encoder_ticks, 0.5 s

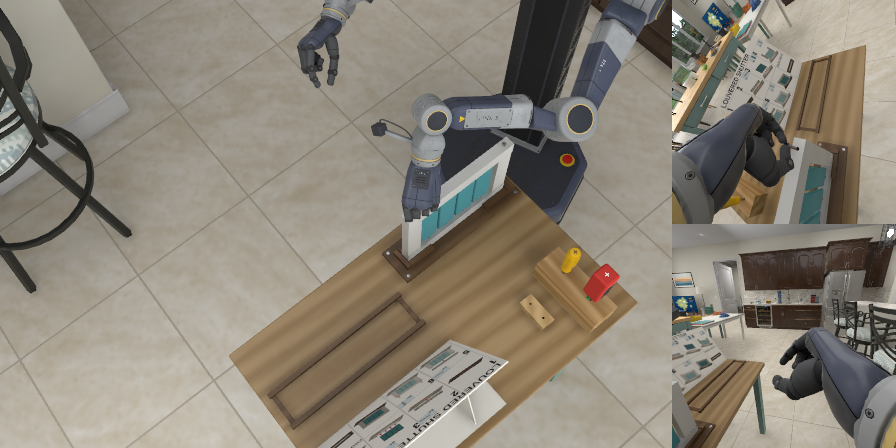R joints 95 35 -67 120 53 -51 31, 500 -322 362, 63 46 -63, 78 -45 44, 9, tips 15 30 124, 15 64 125, 6 43 75, -10 40 66, -22 39 60. L joints -6 75 -57 53 24 -90 64, 649 -14 280, -2 0 -100, -95 -32 2, 0, tips 18 -35 106, 19 -54 108, 7 -44 66, -10 -42 59, -22 -40 54. Torso joints 611. Base. Camera 1286 308 1779, -32 -27 -91, -51 86 -8
3126,2446,1283,3412,2656,1464,2405,9,15,30,124,15,64,125,6,43,75,-10,40,66,-22,39,60,1979,2898,1398,2653,2319,1020,2774,0,18,-35,106,19,-54,108,7,-44,66,-10,-42,59,-22,-40,54,611,0,0,2048

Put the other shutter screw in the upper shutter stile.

3127,2446,1283,3412,2657,1464,2404,9,15,30,124,15,64,125,6,43,75,-10,40,66,-21,39,60,1993,2876,1396,2674,2309,1037,2787,0,18,-38,105,20,-50,106,7,-45,66,-11,-42,59,-21,-40,54,611,0,0,2048
